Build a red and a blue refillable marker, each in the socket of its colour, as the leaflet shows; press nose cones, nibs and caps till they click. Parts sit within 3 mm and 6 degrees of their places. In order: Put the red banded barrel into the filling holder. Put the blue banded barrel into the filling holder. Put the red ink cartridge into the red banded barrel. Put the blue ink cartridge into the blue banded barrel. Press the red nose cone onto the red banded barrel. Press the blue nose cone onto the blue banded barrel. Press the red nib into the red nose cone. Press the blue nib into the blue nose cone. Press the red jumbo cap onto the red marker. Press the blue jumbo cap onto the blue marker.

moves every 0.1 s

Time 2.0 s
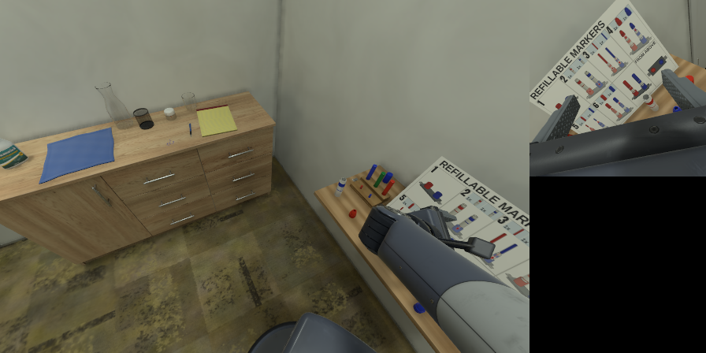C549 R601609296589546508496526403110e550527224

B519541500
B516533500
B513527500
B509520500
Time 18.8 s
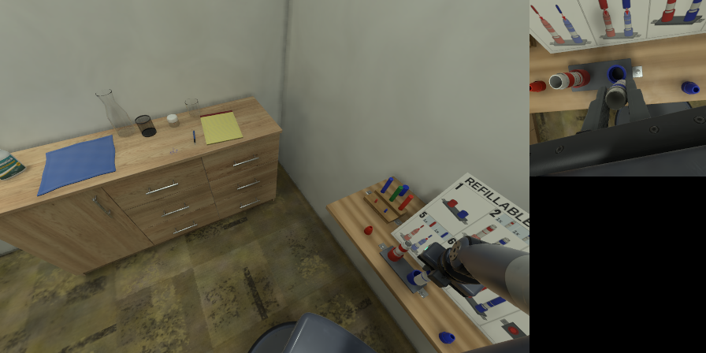C549 R613655297528594520558500418024e564530250

R500499500
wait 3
R500500501
hold
hold
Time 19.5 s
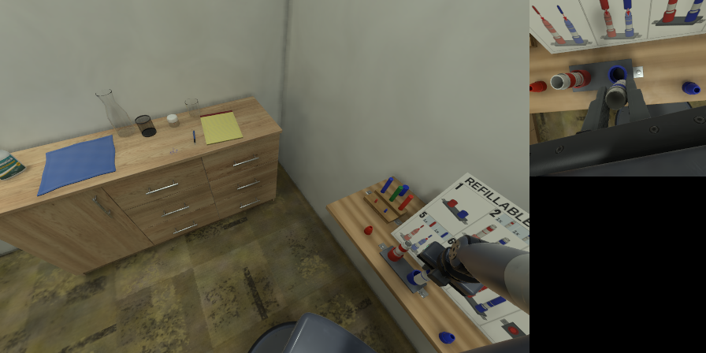C549 R613654298528594520558500418024e564530250

R500499499
hold
R502500501
R504500504
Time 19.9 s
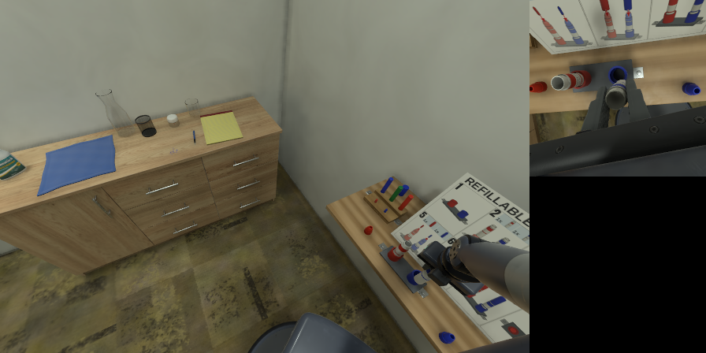C549 R614654298528594520558500418024e564530250

R507500506
R508501508
R507502507
R504503504
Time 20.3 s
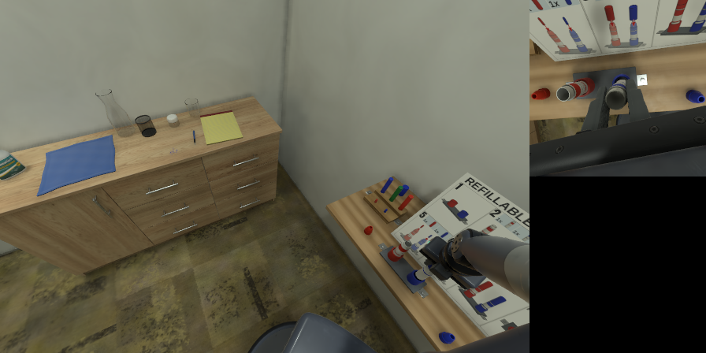C549 R617655301528594519558500418024e567531253

R502504502
R501504501
R501505500
R500507499
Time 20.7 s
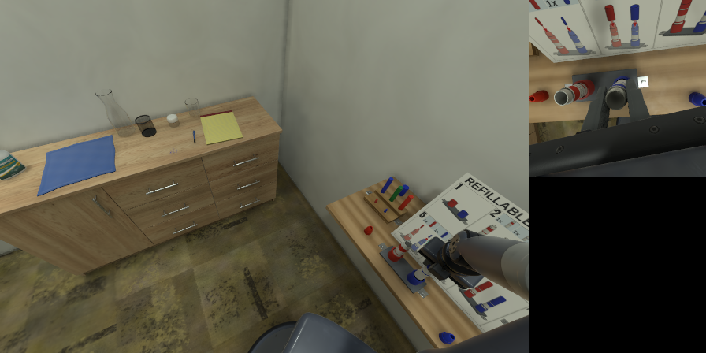C549 R617657302528594520558500418024e568532255

R500509499
R500512499
R500514499
R499515499
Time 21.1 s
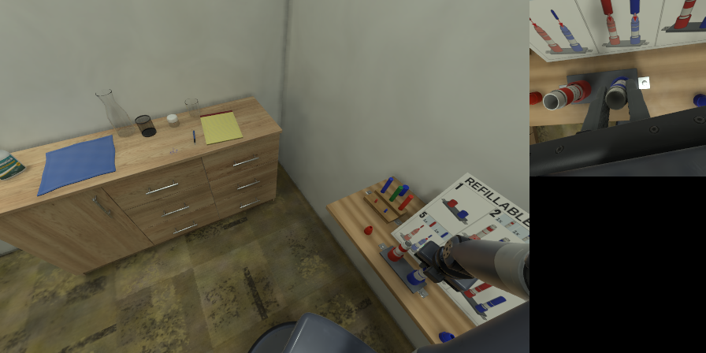C549 R617662301528594520558500418024e572534258

R500512500
R500508500
R500504499
R500502499
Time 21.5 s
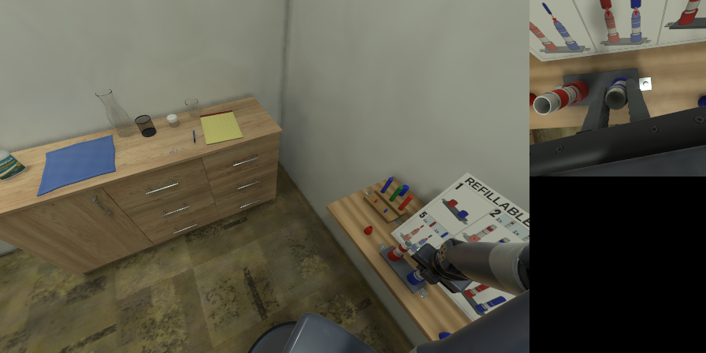C549 R617666302528594520558500418024e574536261

hold
hold
R500501499500500500516
hold
hold
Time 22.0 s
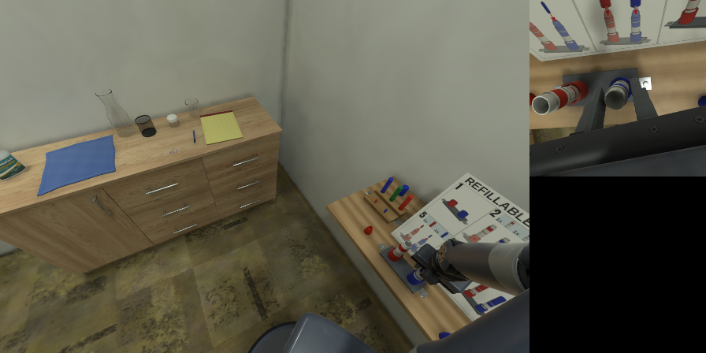C549 R617667301528594520558500418039e575536261

hold
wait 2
R500493500
R500484500
R500476499
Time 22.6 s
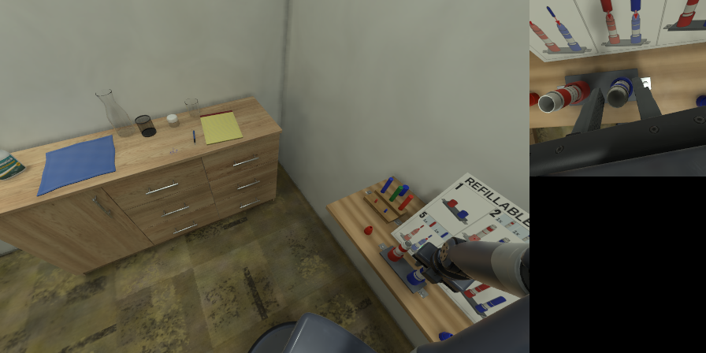C549 R617664302528594520558500418040e572534259

R500471501500500500492
R500475512
R500483525500499500500
R501490538500497500500
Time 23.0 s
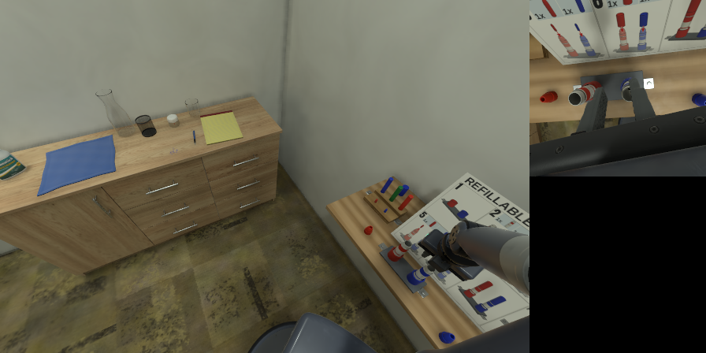C549 R617654305528594520558500418032e567532255

R502493548500496500500
R502495552500496500500
R503495553500496500500
R504495553501496500500
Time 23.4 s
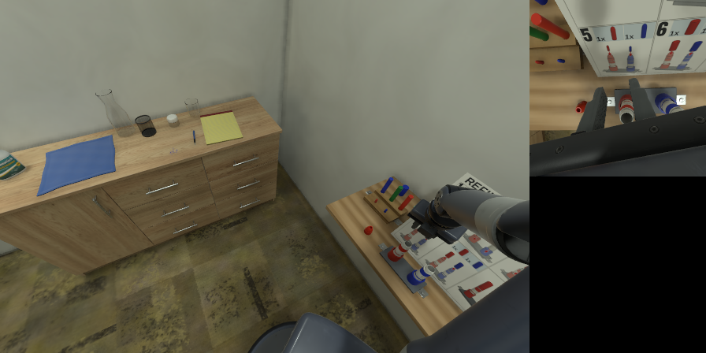C549 R618651329527594521563499422032e569536266

R506496552501496500500
R509496551501496500500
R512497549501496500500
R517498544501496500500
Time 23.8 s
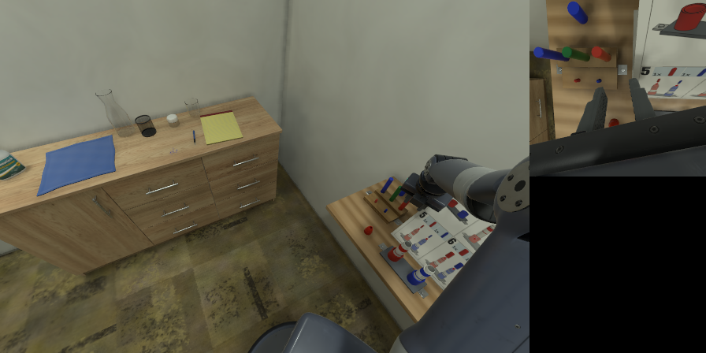C549 R622649352526594523567500426032e573544278

R521500536
R518501522501498500500
R512501510
R506499502
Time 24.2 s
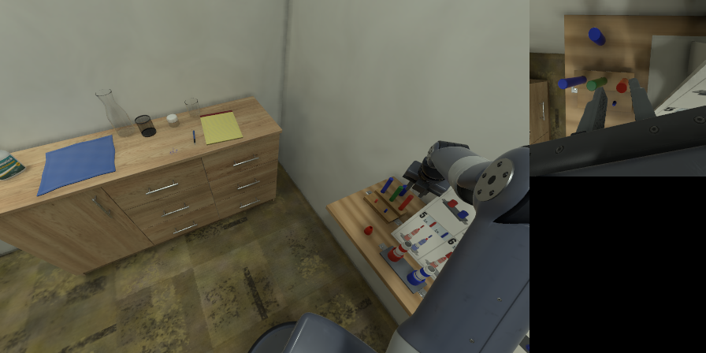C549 R629650363525594524570500428032e578551285

hold
hold
R500500499
hold
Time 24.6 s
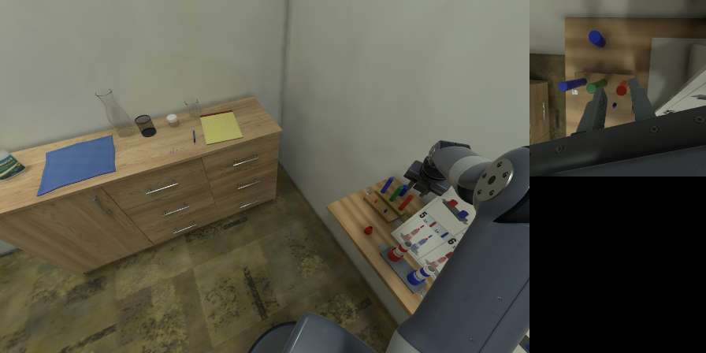C549 R630650363525594524570500428032e579551285

R500503499
R501507499
R501513498
R501516498
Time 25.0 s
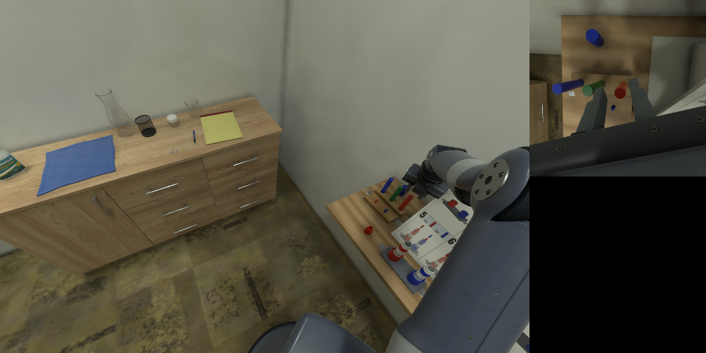C549 R630654363525594524570500428032e579552287

R500512499
R500506499500500499500
R499502499
hold
